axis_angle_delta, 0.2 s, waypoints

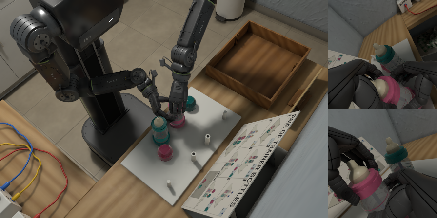R 462 7 85, 84 41 -34, 44 -90 0, 51, tips 13 7 104, 18 70 105, 4 71 105, -11 69 103, -23 66 91. L 465 9 133, 0 0 -100, -45 89 0, 53, tips 13 -6 104, 18 -71 105, 3 -71 105, -11 -66 102, -23 -67 92. Base. Camera 863 -430 1074, -38 36 -85, 76 65 -6

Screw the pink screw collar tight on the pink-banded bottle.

right position: 0.1 0.0 0.0; rotation: 0.40 -0.67 0.63 0.1; gripper: 3.6; thumb: 0.3 4.1 -1.2; index: -0.1 -2.3 -0.5; middle: 0.0 -1.3 -0.2; ring: 0.0 -0.6 -0.1
left position: 0.2 0.1 0.0; rotation: 0.00 -0.01 -1.00 15.9; gripper: 3.8; thumb: 0.1 -1.7 -0.1; index: -0.1 1.2 -0.1; middle: 0.0 0.6 -0.1; ring: 0.0 0.0 0.0; little: 0.0 -0.1 0.0
base: 0.0 0.0 0.0
